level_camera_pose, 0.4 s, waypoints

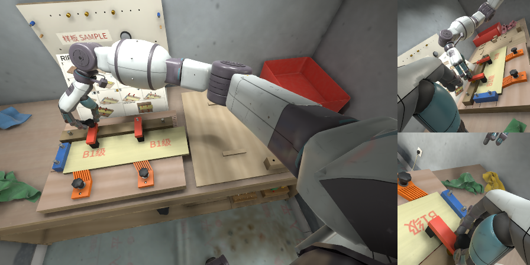R -430 521 439, 0 100 1, -84 0 -54, 26, tips 22 36 153, 34 82 155, 9 82 154. L -710 412 186, 26 94 23, -71 34 -62, 119, tips 21 14 152, 30 -130 154, 6 -130 154. Base. Head -27 54. Camera 653, 0 81 59, 100 0 0
R393630360500600501416500446026t500500500i500500500m500500500 L322603296526594523429534438119t500500500i500500500m500500500 B500500500 E500500

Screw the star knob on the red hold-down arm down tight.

R392631359501600500424500435007t503530489i498485495m500487494 L322603296526594523429535438119
